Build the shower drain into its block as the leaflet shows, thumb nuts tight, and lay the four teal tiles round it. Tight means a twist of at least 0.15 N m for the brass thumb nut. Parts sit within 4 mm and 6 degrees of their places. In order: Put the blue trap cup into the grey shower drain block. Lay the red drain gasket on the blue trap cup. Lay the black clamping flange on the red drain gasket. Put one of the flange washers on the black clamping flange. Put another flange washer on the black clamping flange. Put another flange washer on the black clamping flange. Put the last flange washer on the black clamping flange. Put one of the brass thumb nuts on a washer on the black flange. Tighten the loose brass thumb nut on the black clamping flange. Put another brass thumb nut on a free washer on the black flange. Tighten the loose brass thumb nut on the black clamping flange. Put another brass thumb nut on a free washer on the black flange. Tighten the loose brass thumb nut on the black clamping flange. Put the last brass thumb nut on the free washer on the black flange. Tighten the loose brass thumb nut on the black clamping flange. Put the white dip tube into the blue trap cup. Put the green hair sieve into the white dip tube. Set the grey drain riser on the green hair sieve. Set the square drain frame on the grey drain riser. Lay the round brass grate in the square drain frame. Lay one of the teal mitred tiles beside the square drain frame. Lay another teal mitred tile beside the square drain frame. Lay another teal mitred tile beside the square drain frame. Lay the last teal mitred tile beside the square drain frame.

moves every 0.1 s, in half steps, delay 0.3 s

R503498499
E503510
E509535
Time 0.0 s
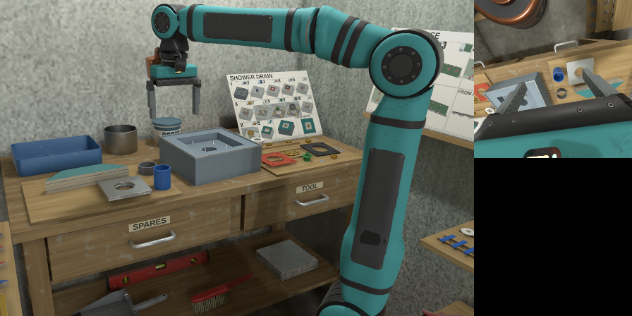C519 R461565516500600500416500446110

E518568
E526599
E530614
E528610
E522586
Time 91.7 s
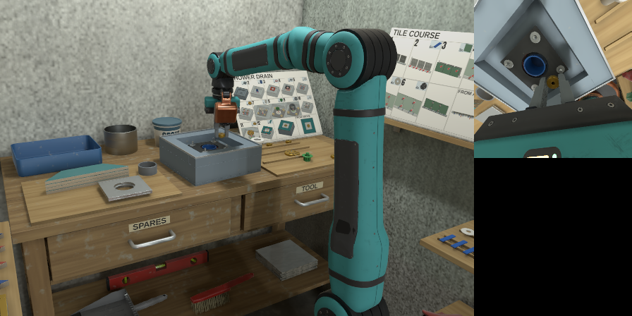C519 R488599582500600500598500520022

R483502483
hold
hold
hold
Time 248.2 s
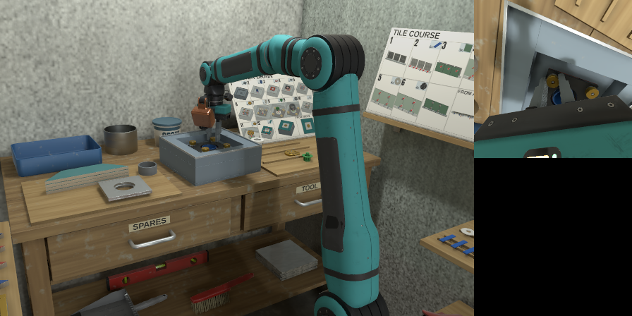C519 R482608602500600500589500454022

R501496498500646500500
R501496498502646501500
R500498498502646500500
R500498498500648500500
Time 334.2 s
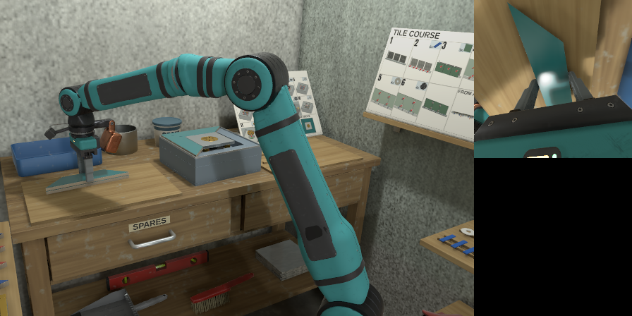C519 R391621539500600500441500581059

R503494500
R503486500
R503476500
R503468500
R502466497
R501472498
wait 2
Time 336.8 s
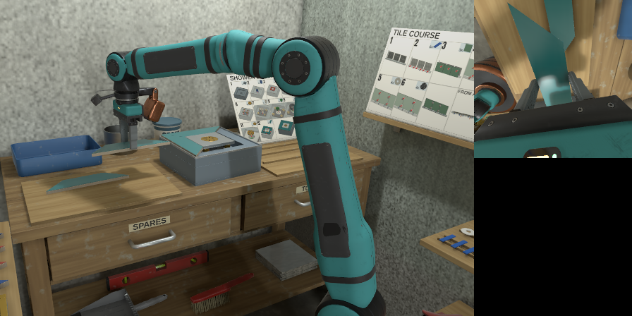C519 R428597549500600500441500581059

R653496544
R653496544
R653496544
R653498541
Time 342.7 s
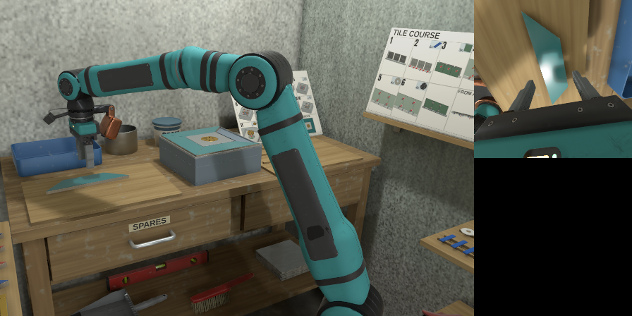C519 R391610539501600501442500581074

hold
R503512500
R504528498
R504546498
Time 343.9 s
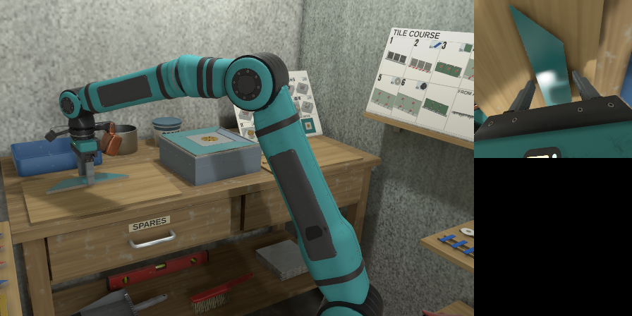C519 R391623538500600500442500581074

hold
hold
hold
hold
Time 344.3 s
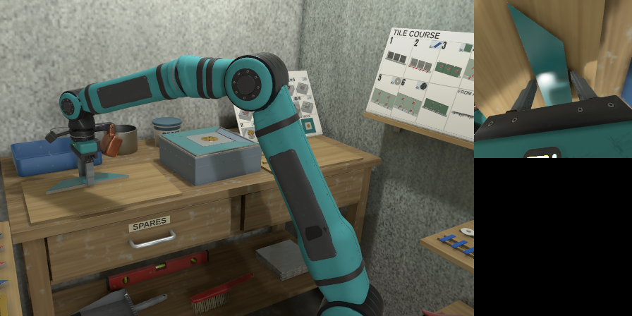C519 R391623538500600500442500581059

hold
R503494500
R503486500
R503476500
R503468500
R503466500
R501472498
hold
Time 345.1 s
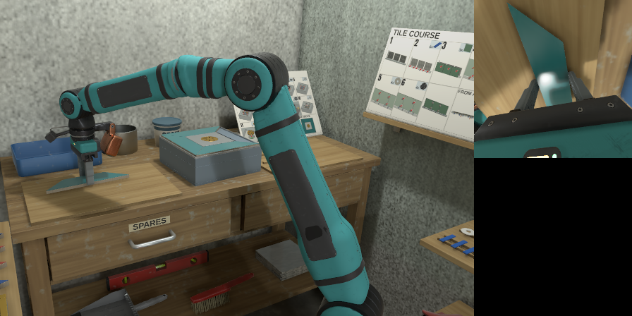C519 R391622538500600500442500581059

hold
hold
hold
R504474501500498500500
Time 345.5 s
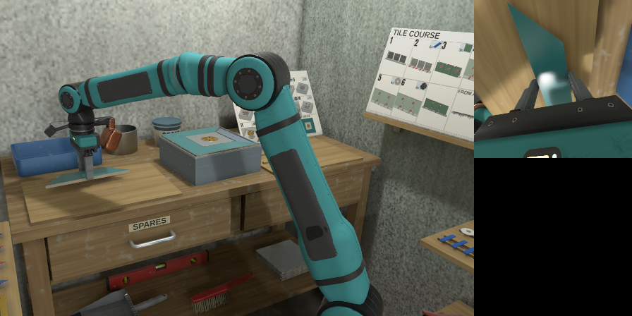C519 R391618538500600500442500581059

R509450504
R523422512500490500500
R542404523500484500500
R567404537500472500500
R590416550500464500500
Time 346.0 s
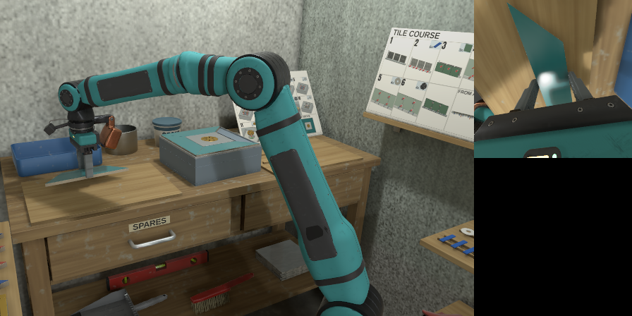C519 R391616538500600500441500581059

R609438560500456500500
R617454565500454500500
R622472566500452500500
R622482567500452500500
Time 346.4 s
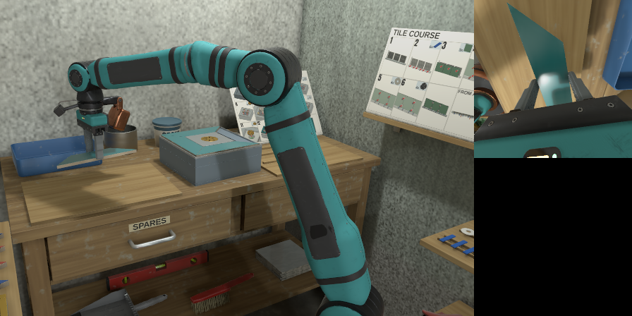C519 R401601544500600500430500571059

R621490567500450500500
R621494567502450499500
R622496568502450499500
R623496567502452499500
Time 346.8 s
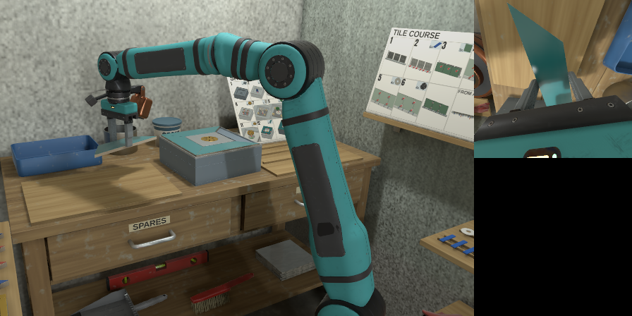C519 R419597555500600500414500551059

R623494569500452500500
R623496567500452500500
R623496567500450500500
R623496566502450500500
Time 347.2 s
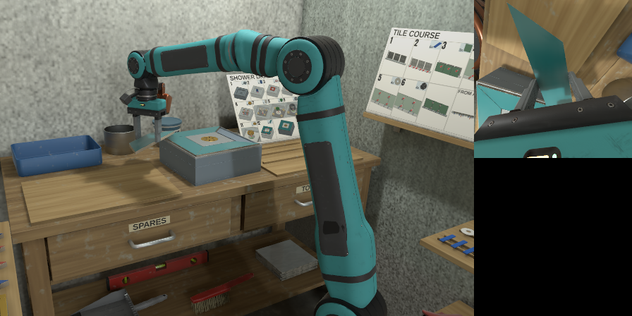C519 R438597565500600500403500526059

R621496568502450500500
R622496568502450500500
R622496568500452500500
R622496567500452498500
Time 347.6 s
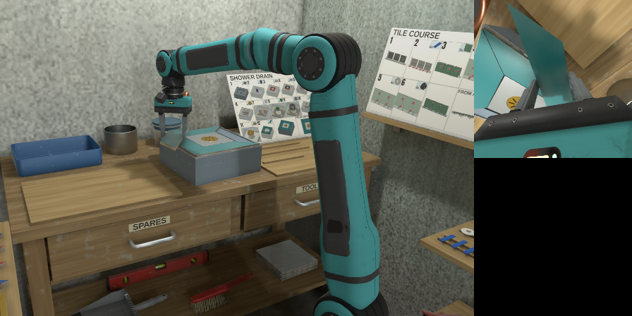C519 R454597575500600500400500503059

R622496568500452498500
R620496566502450499500
R615498563502452501500
R606500558502456501500
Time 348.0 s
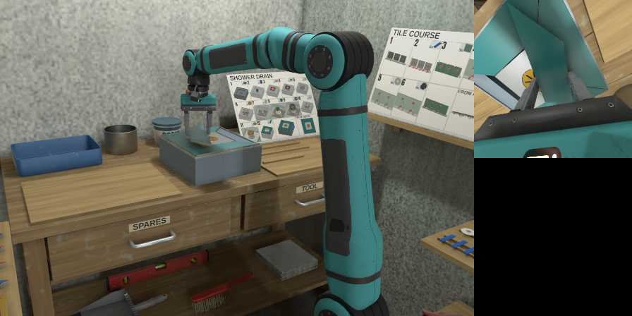C519 R475597587500600499404499474059

R587504549500466500500
R567506536501474498500
R540504522501484498500
hold
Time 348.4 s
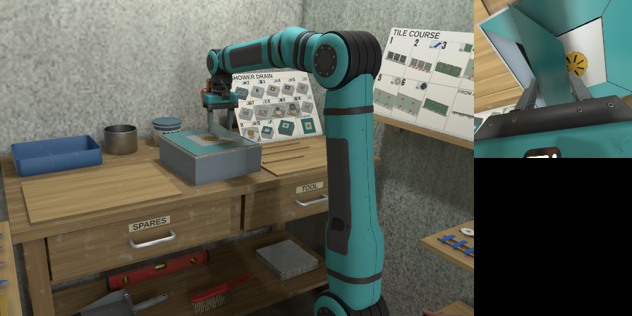C519 R492597596499600500413499450059

hold
R503496500
hold
hold
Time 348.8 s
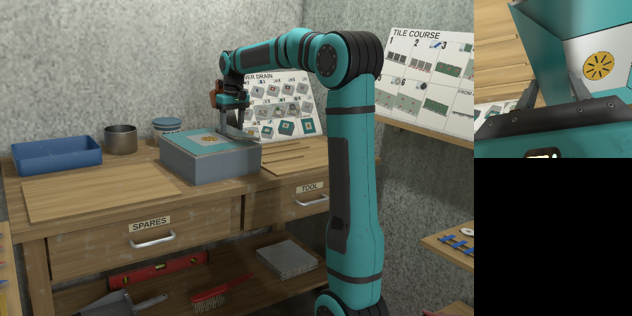C519 R499599600500600500418500443059

R501498498497500505500
R502498497494498508500
R502502497493498510500
R502506497493498510500
R501508498495500507500
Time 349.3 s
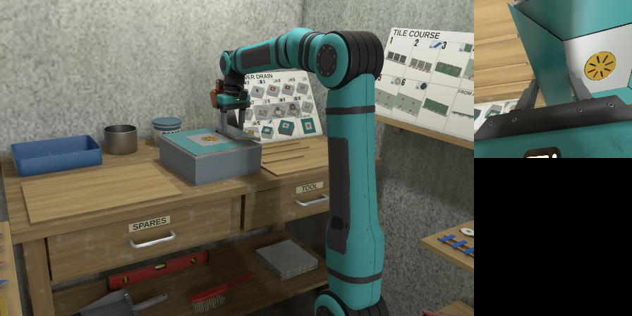C519 R499599601500600500418500442059

R501510498
R501510498
R500510497
hold
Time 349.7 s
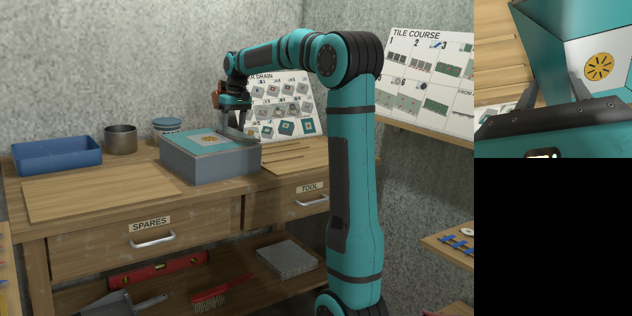C519 R499600600495600496419493442059

hold
R501498498
hold
hold
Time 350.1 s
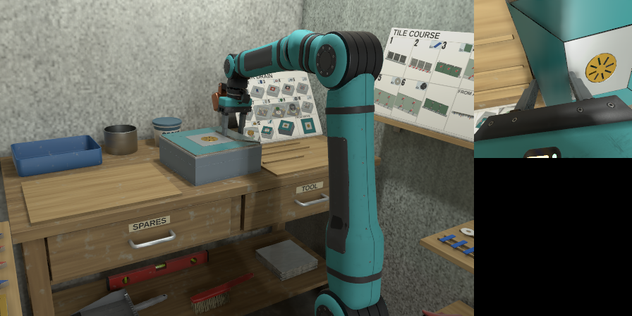C519 R499602600494600496419493442059

R501498498500500500515
R501498498500500500509
hold
hold
hold
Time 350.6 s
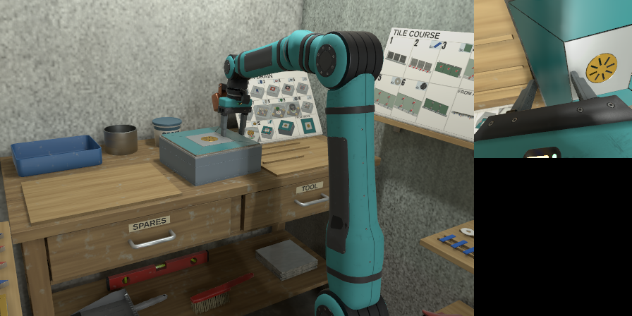C519 R499602600494600496419493442072

hold
R501478498
R501454498
R503420492
R508396481500500500540
R517384466500500500540
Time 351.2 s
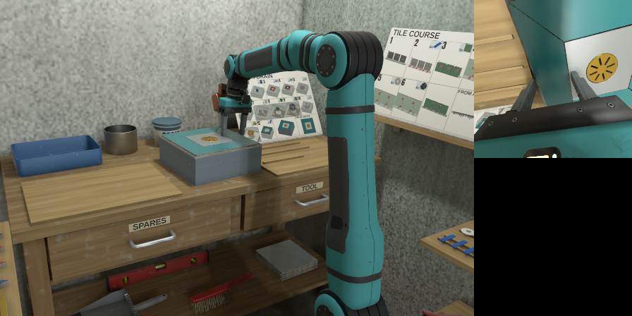C519 R499602600494600496419493442068

R527382448500500500534
R534392436
R537408428
R531430436
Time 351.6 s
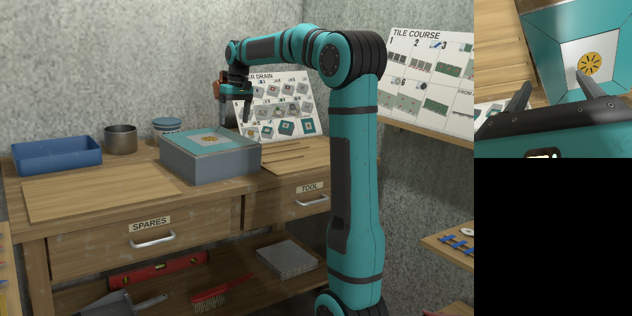C519 R501586598494600496419493442108

R524448449
R516468467
hold
hold
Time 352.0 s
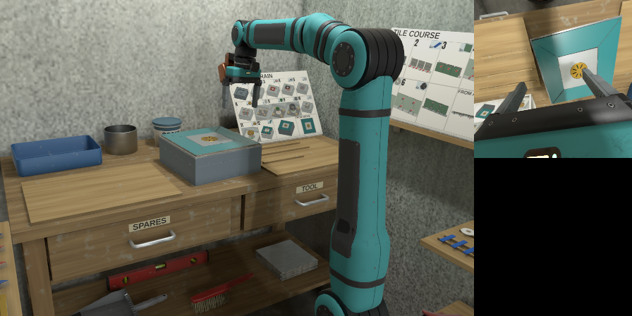C519 R505573589494600496419493442110

hold
hold
hold
hold
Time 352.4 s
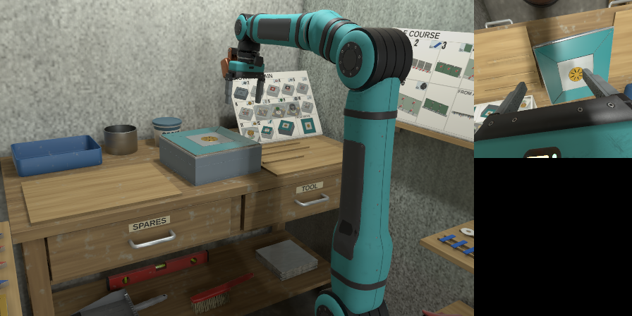C519 R507570585494600496419493442110

hold
hold
hold
hold
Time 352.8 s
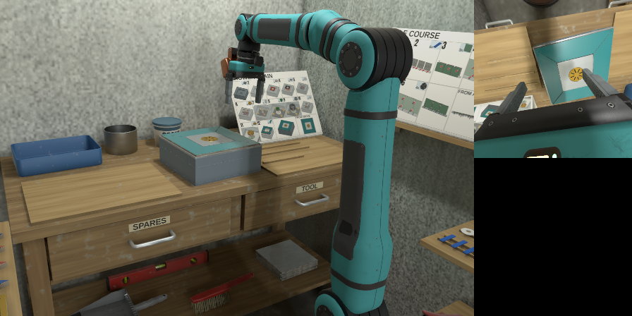C519 R507570585494600496419493442110

hold
hold
hold
hold
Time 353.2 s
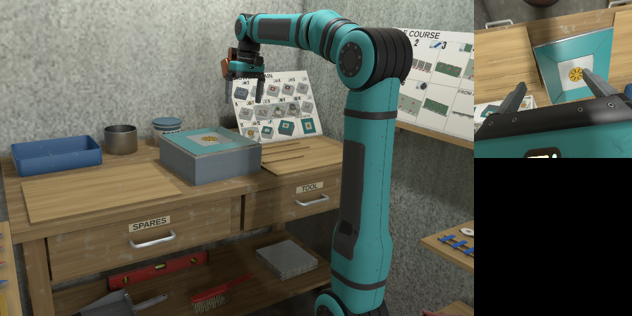C519 R507570585494600496419493442110

done
